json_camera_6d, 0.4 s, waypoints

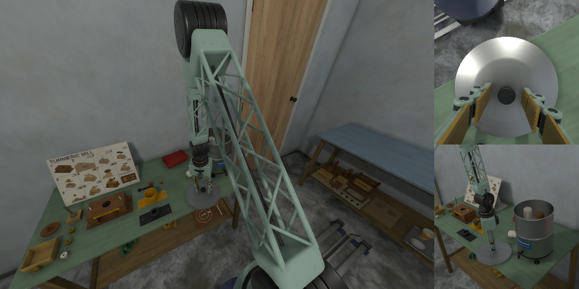R -91 286 938, 0 81 59, -99 -7 10, 62. Camera 1588, 0 -81 -59
{"arm": {"position": [-0.091, 0.286, 0.938], "rotation": [-0.125, 0.585, -0.801, -0.992, -0.074, 0.101], "gripper": 0.062}}

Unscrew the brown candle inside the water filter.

{"arm": {"position": [-0.084, 0.177, 0.883], "rotation": [-0.502, 0.545, -0.672, -0.865, -0.341, 0.369], "gripper": 0.062}}
